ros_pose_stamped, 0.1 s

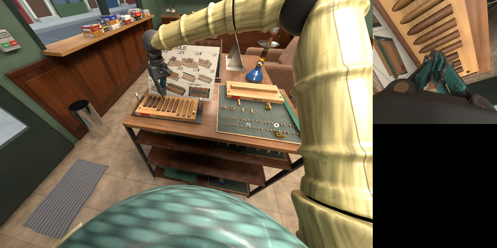R 696 221 106, 1 -1 -100, -71 71 -1, 3. Camera 128 10 492, 66 9 -74, 13 -99 0
pose: {position: {x: 0.6961, y: 0.2208, z: 0.1065}, orientation: {x: -0.382, y: 0.924, z: -0.004, w: 0.002}}
gripper: {position: 0.0032}

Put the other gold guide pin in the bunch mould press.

pose: {position: {x: 0.6665, y: 0.2776, z: 0.1045}, orientation: {x: -0.358, y: 0.934, z: -0.003, w: 0.002}}
gripper: {position: 0.0000}
